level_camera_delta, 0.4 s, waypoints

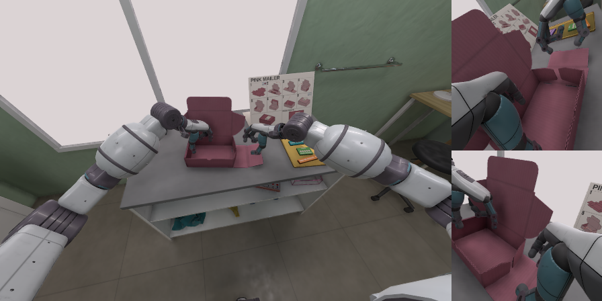R 113 539 500, -38 92 -8, -37 -7 93, 38, tips 22 18 144, 22 98 145, 9 55 93. L -117 549 522, 2 100 -2, -68 0 -74, 59, tips 21 -4 153, 21 -112 155, 9 -54 93. Base. Head -8 49. Camera 635, 0 75 66, 100 0 0

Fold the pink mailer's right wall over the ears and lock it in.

R537509489491524521501t500500500i500500500m500500501 L504562505502505502499t500500500i500500500m500500500 B500500500
